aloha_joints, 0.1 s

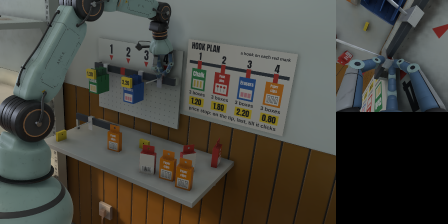R joints 8 20 73 3 67 -8, 577 -71 313, 22 1 -98, 98 -1 22, 10, tips 0 -27 146, 5 3 146, -6 3 146. Torso joints 280. Base. Camera -575 -799 626, 81 48 -34, 53 -85 6
[0.142, 0.345, 1.273, 0.059, 1.176, -0.148, 0.07, 0.000, -0.027, 0.146, 0.005, 0.003, 0.146, -0.006, 0.003, 0.146, 0.280, 0.000, 0.000, 0.000]

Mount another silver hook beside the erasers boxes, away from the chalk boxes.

[0.141, 0.345, 1.289, 0.060, 1.155, -0.148, 0.06, 0.000, -0.015, 0.142, -0.010, -0.005, 0.135, 0.009, -0.005, 0.135, 0.280, 0.000, 0.000, 0.000]
